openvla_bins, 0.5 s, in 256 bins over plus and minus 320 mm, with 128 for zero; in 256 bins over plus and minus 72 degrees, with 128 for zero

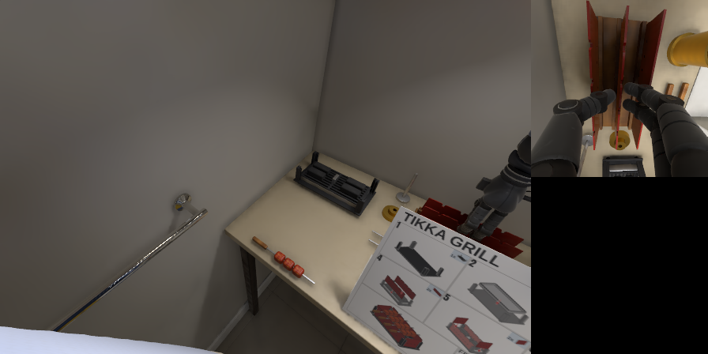R 583 140 685, -4 76 65, -63 48 -60, 12, tips 0 -18 177, 15 17 179, -15 17 178. Base. Camera 662, -1 -72 -69

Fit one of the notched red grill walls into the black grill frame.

128 129 129 128 128 128 0 128 130 127 128 126 127 128 127 127 128 128 128
